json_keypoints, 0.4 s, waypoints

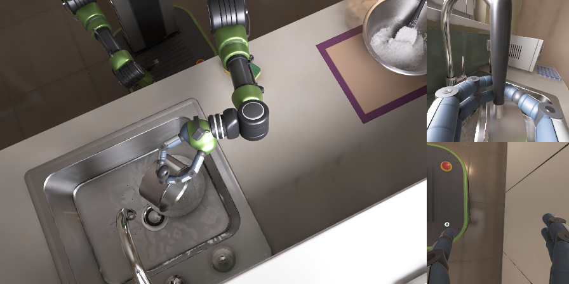R 298 -131 566, 28 36 -89, 95 5 32, 126, tips 0 -75 146, 12 74 147, -12 74 147. L 727 -259 1104, 31 -94 -11, -95 -32 5, 12, tips 0 16 144, 12 -15 144, -12 -11 142. Camera 899 -234 1933, -21 12 -97, 51 86 0
{"right": {"points": [263.5, -173.9, 672.6, 228.4, -134.4, 542.4, 366.6, -127.3, 589.4], "thumb": [0.0, -74.9, 145.6], "index": [11.5, 73.7, 146.7], "middle": [-11.5, 73.7, 146.7]}, "left": {"points": [689.9, -145.7, 1117.3, 712.2, -264.0, 1104.8, 742.2, -253.9, 1103.4], "thumb": [0.0, 16.2, 144.1], "index": [11.5, -14.6, 144.5], "middle": [-11.5, -10.6, 142.3]}}

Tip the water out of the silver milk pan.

{"right": {"points": [263.3, -173.7, 672.7, 228.3, -134.3, 542.5, 366.5, -127.1, 589.5], "index": [11.5, 73.6, 146.8], "middle": [-11.5, 73.6, 146.8]}, "left": {"points": [703.2, -103.2, 1127.8, 730.1, -219.2, 1109.7, 748.7, -214.1, 1116.1], "thumb": [0.0, -4.9, 134.7], "index": [11.5, -1.1, 139.1], "middle": [-11.5, 8.2, 131.5]}}
